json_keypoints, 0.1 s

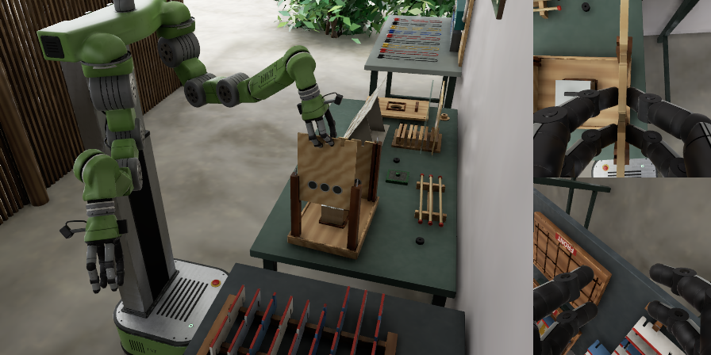R 330 -666 353, 27 -51 -82, -39 72 -57, 46, tips 18 -31 147, 18 31 147, -18 31 147, -18 -31 147. L 668 -21 418, 34 -1 -94, -7 -100 -2, 0, tips 19 7 145, 18 -8 146, -18 -8 146, -18 7 146. Base. Camera 929 -1246 1085, -30 79 -54, 94 33 -4
{"right": {"points": [298.1, -605.4, 451.3, 342.9, -690.1, 371.8, 317.3, -642.2, 333.9], "thumb": [18.1, -31.2, 146.6], "index": [18.4, 31.1, 146.7], "middle": [-18.4, 30.8, 146.8], "ring": [-18.4, -30.8, 146.8]}, "left": {"points": [627.9, -20.3, 530.5, 667.7, -31.1, 417.4, 669.1, -11.2, 417.7], "thumb": [18.7, 7.3, 145.4], "index": [18.4, -7.7, 145.7], "middle": [-18.4, -7.5, 145.8], "ring": [-18.4, 7.5, 145.6]}, "base": [0.0, 0.0, 0.000]}

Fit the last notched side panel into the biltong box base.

{"right": {"points": [298.3, -605.4, 451.2, 343.0, -690.0, 371.7, 317.3, -642.2, 333.9], "thumb": [18.1, -31.4, 146.7], "index": [18.4, 31.0, 147.1], "middle": [-18.4, 31.1, 146.8], "ring": [-18.4, -31.1, 147.0]}, "left": {"points": [627.9, -20.5, 483.7, 667.8, -31.4, 370.6, 669.3, -11.4, 371.0], "thumb": [19.1, -20.8, 127.4], "index": [18.4, 34.2, 112.8], "middle": [-18.4, 34.4, 112.8], "ring": [-18.4, -32.7, 115.5]}, "base": [-0.1, 0.2, 0.000]}
